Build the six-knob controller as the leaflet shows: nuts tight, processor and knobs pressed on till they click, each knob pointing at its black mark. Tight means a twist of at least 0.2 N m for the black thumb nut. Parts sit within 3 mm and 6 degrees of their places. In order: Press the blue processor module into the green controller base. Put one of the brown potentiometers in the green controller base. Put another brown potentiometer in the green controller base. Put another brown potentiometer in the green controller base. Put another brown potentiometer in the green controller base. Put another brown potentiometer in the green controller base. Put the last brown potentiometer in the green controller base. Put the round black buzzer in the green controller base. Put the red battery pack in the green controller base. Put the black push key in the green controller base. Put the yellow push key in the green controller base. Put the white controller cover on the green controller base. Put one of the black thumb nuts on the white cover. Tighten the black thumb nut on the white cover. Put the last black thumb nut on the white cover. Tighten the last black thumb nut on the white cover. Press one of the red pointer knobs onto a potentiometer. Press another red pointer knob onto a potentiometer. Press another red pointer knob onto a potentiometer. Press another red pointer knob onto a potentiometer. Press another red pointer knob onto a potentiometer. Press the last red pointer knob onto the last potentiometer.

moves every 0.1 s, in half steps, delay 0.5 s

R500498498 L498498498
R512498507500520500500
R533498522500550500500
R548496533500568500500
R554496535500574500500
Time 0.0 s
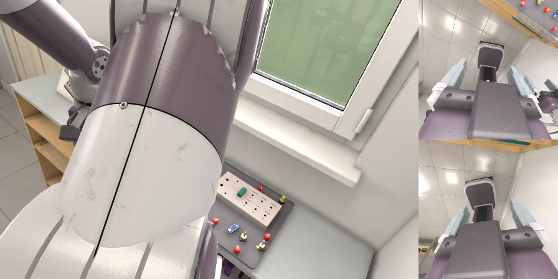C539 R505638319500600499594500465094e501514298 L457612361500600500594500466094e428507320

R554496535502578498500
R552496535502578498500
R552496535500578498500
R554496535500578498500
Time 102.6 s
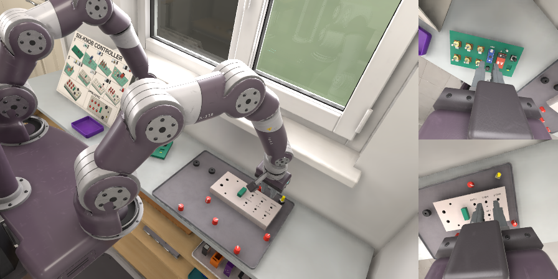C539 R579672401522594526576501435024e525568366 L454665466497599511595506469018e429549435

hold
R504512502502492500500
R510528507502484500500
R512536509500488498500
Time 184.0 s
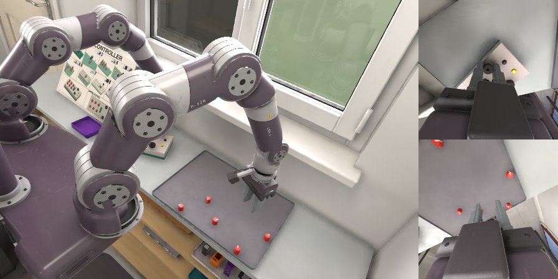C539 R554665380499600500550500413032e517551363 L473679473501600500515500401024e441568443

L498498502500604498500
L498498502500580498500
L498498502502538500500
hold
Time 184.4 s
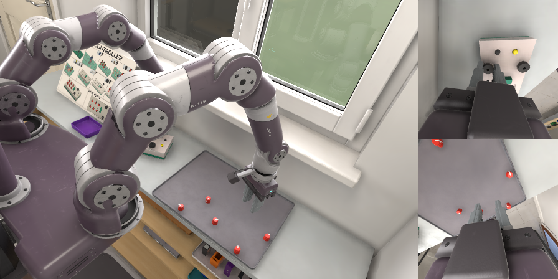C539 R554665380499600500550500413032e517551363 L473679473500600500441500419024e441568443

hold
L498498502502500498514
L498498502502500498508
hold
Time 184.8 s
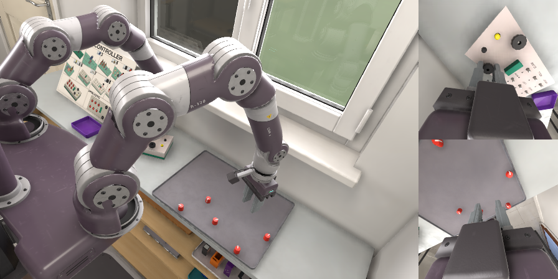C539 R554665380499600500550500413032e517551363 L473679473500600499405500470024e441568443

L498500500500498500500
L498498498500492500500
L498498498500452500500
L498498500500408500500
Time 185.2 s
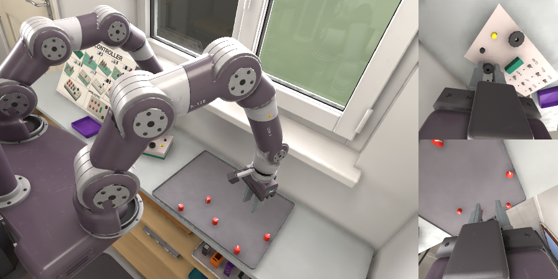C539 R554665380499600500550500413032e517551363 L473679473501600500404501472037e441568443

L498500500500388500500
L498498500500386500500
L498498498500386500500
L498498500500386500500
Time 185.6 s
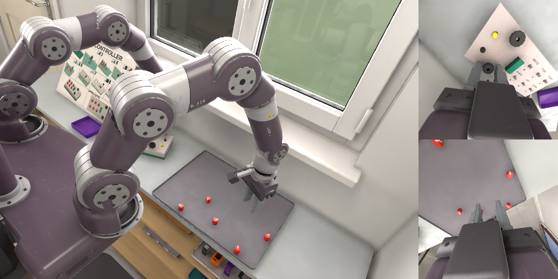C539 R554665380499600500550500413032e517551363 L473679473501600500406501465032e441568443

L498498500500386500500
L498498500500384500500
L498498498500384498500
L498500498500386498500
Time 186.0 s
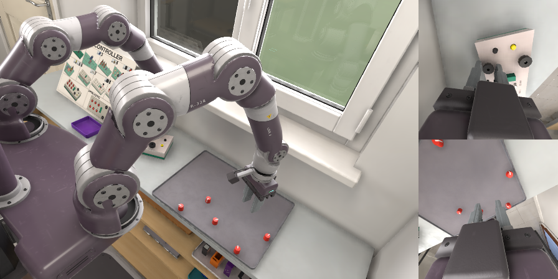C539 R554665380499600500550500413032e517551363 L473679473500600500462501408032e441568443

L498500500498386500500
L498498500498386500500
L496498500500386500500
L496498498500386500500
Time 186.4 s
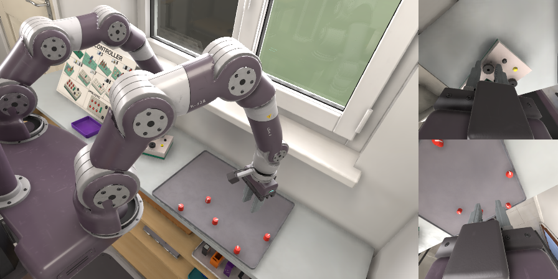C539 R554665380499600500550500413032e517551363 L473679473500600501535501406032e441568443

L498498498500386500500
L498498500500384500500
L498498500500384500500
L498498500500394500500
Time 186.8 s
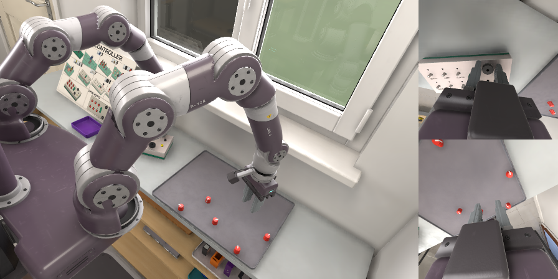C539 R554665380499600500550500413032e517551363 L473679473500600500597500476032e441568443

L498498500500434500500
L498500498500476500500
hold
L498498500
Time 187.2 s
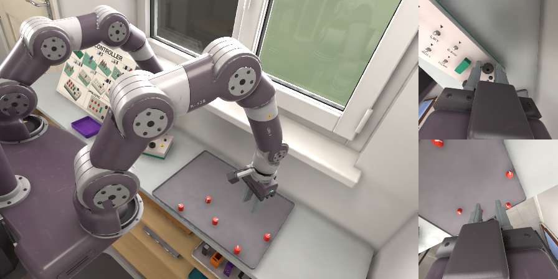C539 R554665380499600500550500413032e517551363 L473679473500600500581500558032e441568443

L498498500502502498468
hold
L498498500500500500500
L498498500
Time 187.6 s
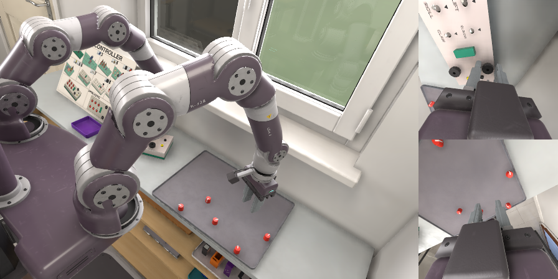C539 R554665380499600500550500413032e517551363 L473679473500600500551500586032e441568443

L498498500500506500500
L498498500500542500500
L498498500500582500500
L498498500500602500500
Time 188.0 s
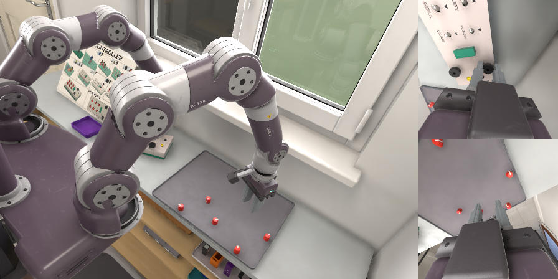C539 R554665380499600500550500413032e517551363 L473679473500600500552499585024e441568443

L498498500500602500500
L498498500500602500500
L498498500500602500500
L498498500500602500500
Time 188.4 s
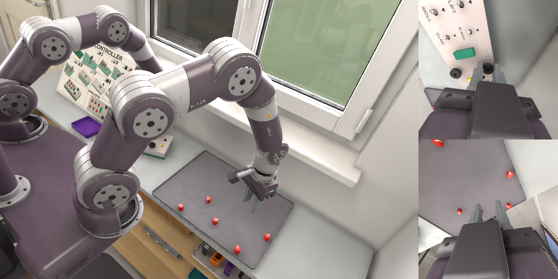C539 R554665380499600500550500413032e517551363 L473679473500600500569500572024e441568443

L498498500500604500500
L498498500500604500500
L498498500500604500500
L498498500500602500500
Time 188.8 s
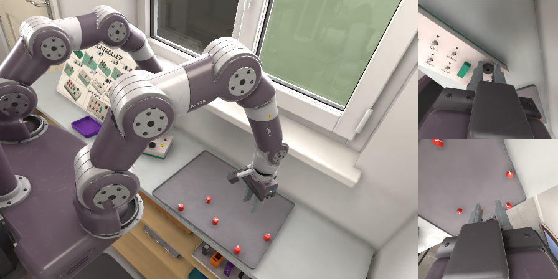C539 R554665380499600500550500413032e517551363 L473679473500600500600500503024e441568443

L498498500500602500500
L498498500500604500500
L498498500500604500500
L498498500500602500500
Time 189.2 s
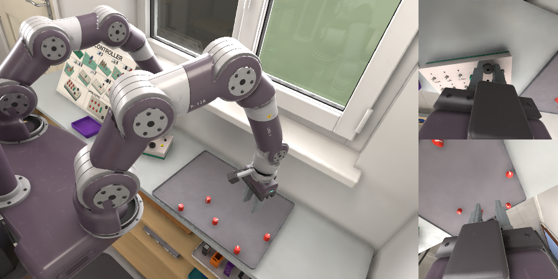C539 R554665380499600500550500413032e517551363 L473679473500600500574500432024e441568443

L498498500500604500500
L498498500500604500500
L498498500500604500500
L498498500500602500500
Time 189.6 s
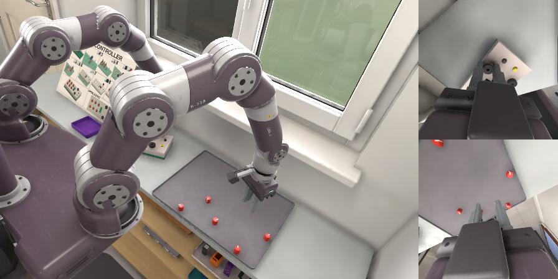C539 R554665380499600500550500413032e517551363 L473679473500600500505500400024e441568443

L498498500500596500500
L498498500500560500500
L498498500500522500500
hold
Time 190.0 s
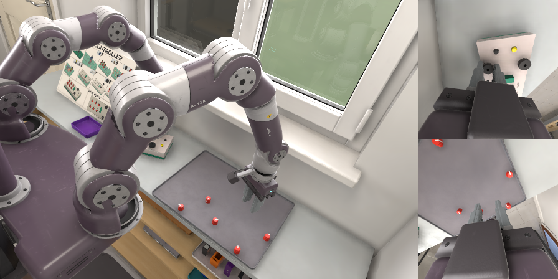C539 R554665380499600500550500413032e517551363 L473679473500600500434500425024e441568443

hold
L498498500500500500514
L498498500500500500508
hold
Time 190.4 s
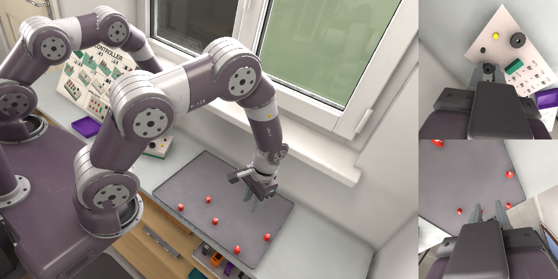C539 R554665380499600500550500413032e517551363 L473679473500600500404500471024e441568443

hold
L498498500500492500500
L498498500500452500500
L498498500500408500500
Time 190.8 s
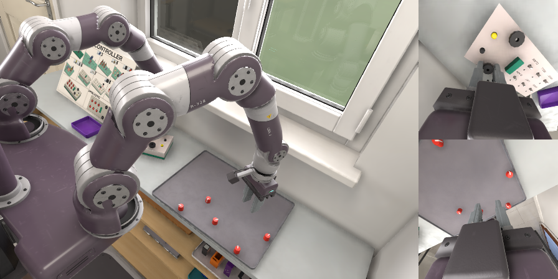C539 R554665380499600500550500413032e517551363 L473679473500600500404500472038e441568443

L498498498500390500500
L498498498500386500500
L498500500500384500500
L498500500500386500500
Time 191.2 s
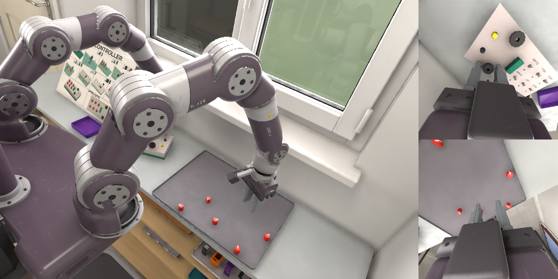C539 R554665380499600500550500413032e517551363 L473679473500600500406500465032e441568443

L498498500500386500500
L498498500500386500500
L498498500500384500500
L498498500500384500500
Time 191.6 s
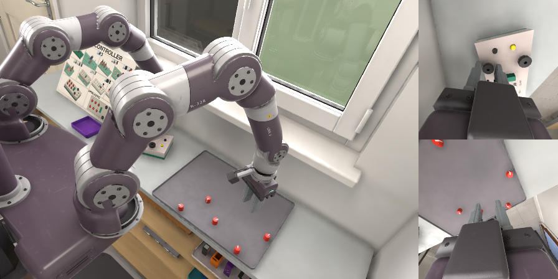C539 R554665380499600500550500413032e517551363 L473679473500600500461500408032e441568443

L498498500500386500500
L498498498500386498500
L498498498502388498500
L498498500500386500500
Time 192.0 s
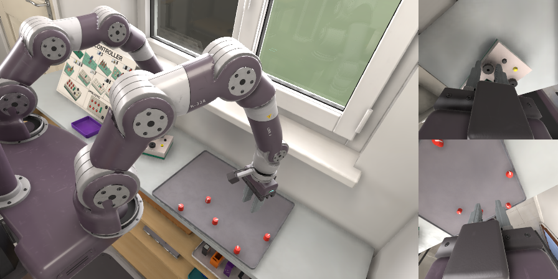C539 R554665380499600500550500413032e517551363 L473679473500600500545500411032e441568443

L498498500500384500500
L498498500500386500500
L498498500500386498500
L498498500500392498500
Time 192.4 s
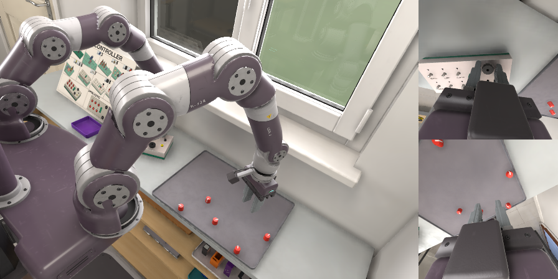C539 R554665380499600500550500413032e517551363 L473679473500600500597500475032e441568442

L498498498500432500500
hold
L498498500
hold
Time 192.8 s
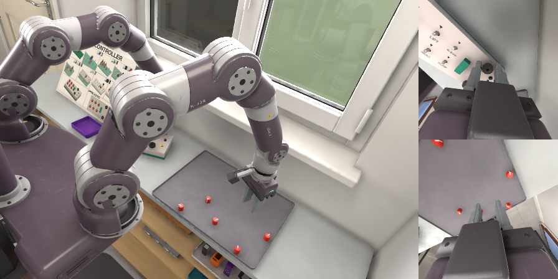C539 R554665380499600500550500413032e517551363 L473679473500600500582500557032e441568443

L498498500500500500468
hold
hold
hold
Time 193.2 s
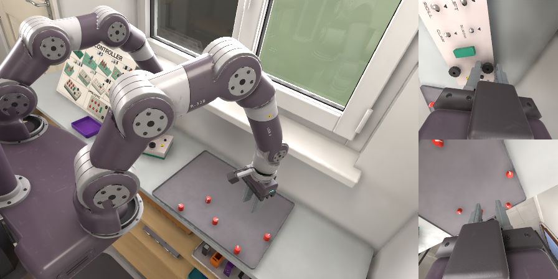C539 R554665380499600500550500413032e517551363 L473679473500600500552500585032e441568442

L498498500500508498500
L498500500500544498500
L498500500500582500500
L498500500502600500500
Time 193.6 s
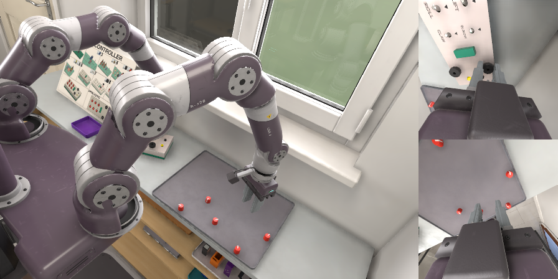C539 R554665380499600500550500413032e517551363 L473679473500600500552500585024e441568443

L498500500502602500500
L498500500500602500500
L498500500500604500500
L498500500500604500500
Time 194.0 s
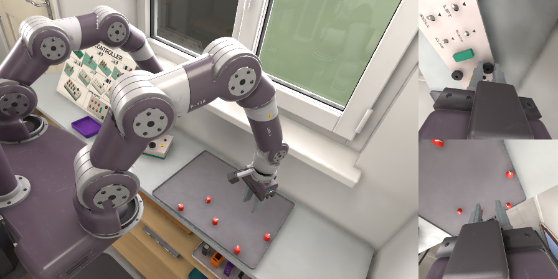C539 R554665380499600500550500413032e517551363 L473679473500600500576500565024e441568443

L498498500500602500500
L498500500500602500500
L498500500500602500500
L498500500500602500500
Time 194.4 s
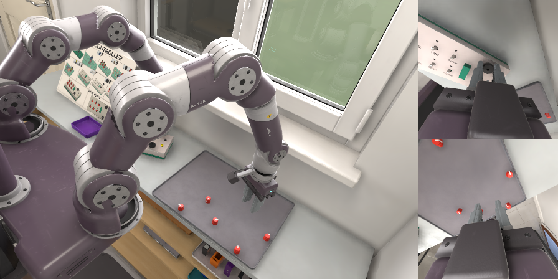C539 R554665380499600500550500413032e517551363 L473679473500600501600500493024e441568442

L498500500500602500500
L498500500500604500500
L498500500500604500500
L498500500500602500500
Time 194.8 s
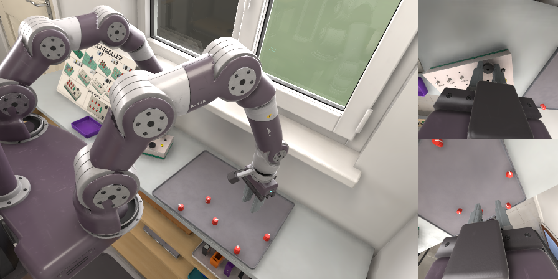C539 R554665380499600500550500413032e517551363 L473679473501600500567500425024e441568442

L498500500500602500500
L498500500502604500500
L498500500502602500500
L498500500502602500500
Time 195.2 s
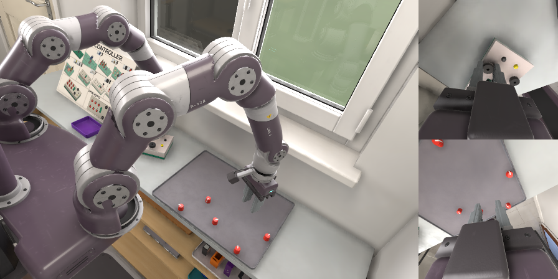C539 R554665380499600500550500413032e517551363 L473679473501600500496500400024e441568443

L498500500502596500500
L498498500500562500500
L498498500500522500500
hold
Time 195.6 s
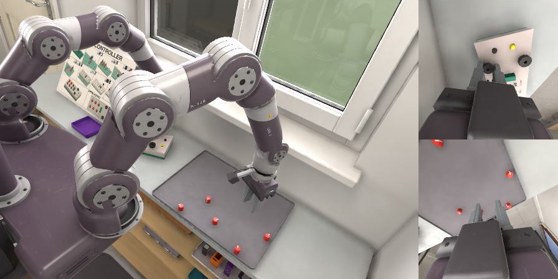C539 R554665380499600500550500413032e517551363 L473679473501600500427500432024e441568443

hold
L498498500500500500515
L498498500500500500508
hold
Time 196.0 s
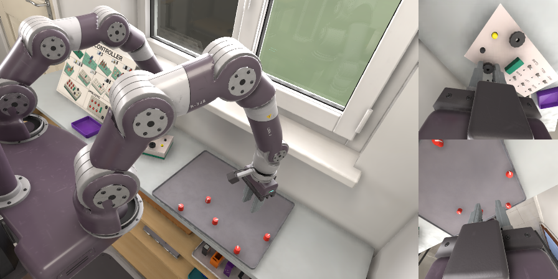C539 R554665380499600500550500413032e517551363 L473679473500600500404500472024e441568443

hold
L498500500500474500500
L498500500500428500500
L498498500500396500500
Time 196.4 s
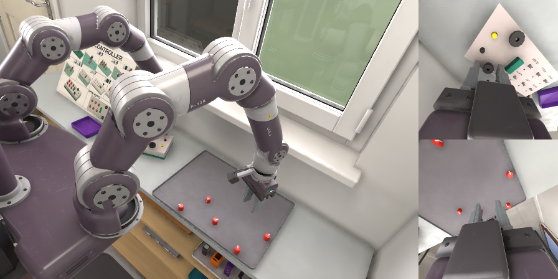C539 R554665380499600500550500413032e517551363 L473679473500600500404500472033e441568443

L498498500500386500500
L498498500500388500500
L498498498500386500500
L498498498500386500500
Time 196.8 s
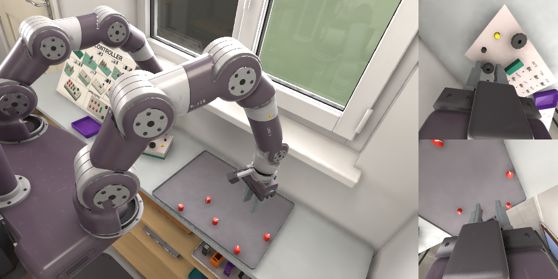C539 R554665380499600500550500413032e517551363 L473679473500600500414500449032e441568443

L498498500500386500500
L498498500500386500500
L498500500500386500500
L498500500500384498500
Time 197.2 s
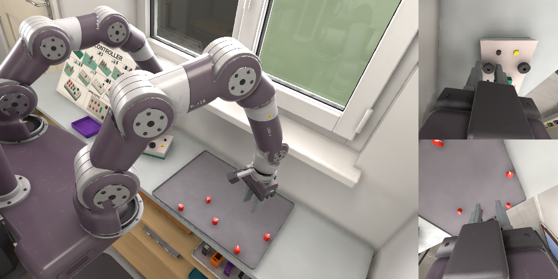C539 R554665380499600500550500413032e517551363 L473679473500600500482500402032e441568443

L498498500500386498500
L496498498500386500500
L498498498500388500500
L498498500500388500500
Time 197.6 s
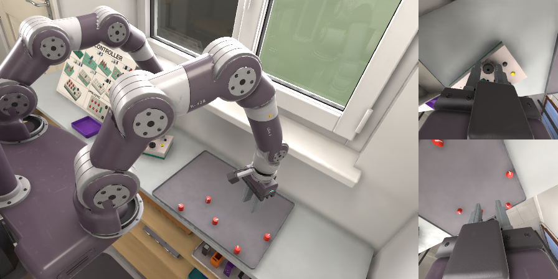C539 R554665380499600500550500413032e517551363 L473679473500600500554500416032e441568443

L498498500500386500500
L498498500500386498500
L498498500500386498500
L498498500500412500500
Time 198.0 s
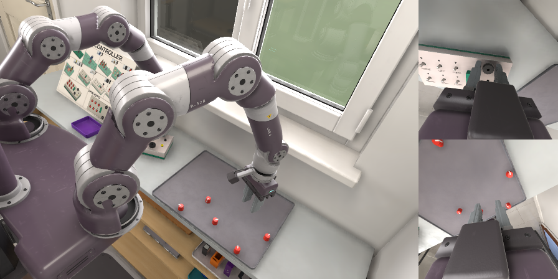C539 R554665380499600500550500413032e517551363 L473679473500600500600500496032e441568442

L498500500500456500500
hold
hold
hold
